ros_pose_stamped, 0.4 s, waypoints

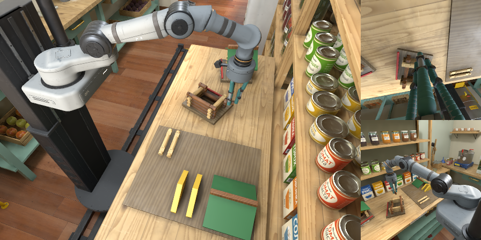R 669 234 124, -2 0 -100, 55 -84 -1, 23. Base. Camera 668 -496 814, -20 61 -76, 95 30 -1
pose: {position: {x: 0.6686, y: 0.2341, z: 0.1241}, orientation: {x: -0.959, y: -0.285, z: 0.010, w: 0.003}}
gripper: {position: 0.0230}
base: {forward: 0.0000, left: 0.0000, turn_left: 0.000}

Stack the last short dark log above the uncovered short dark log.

pose: {position: {x: 0.6482, y: 0.2709, z: 0.1224}, orientation: {x: -0.990, y: -0.138, z: 0.034, w: 0.003}}
gripper: {position: 0.0161}
base: {forward: 0.0001, left: -0.0001, turn_left: 0.000}
